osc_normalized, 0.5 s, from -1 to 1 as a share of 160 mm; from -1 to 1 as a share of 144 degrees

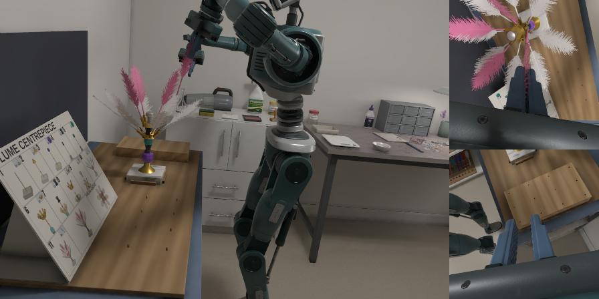R 403 -287 345, 14 67 -73, 98 -20 0, 18. L 373 189 462, 36 -10 -93, -73 59 -35, 1. Base. Camera 318 1445 548, -7 -95 -30, -99 4 11

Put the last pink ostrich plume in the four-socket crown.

[0.000, 0.000, 0.000, 0.000, 0.000, 0.000, 0.67, 0.277, 0.179, -0.445, -0.002, -0.036, -0.034, 1.00, 0.000, 0.000, 0.000]
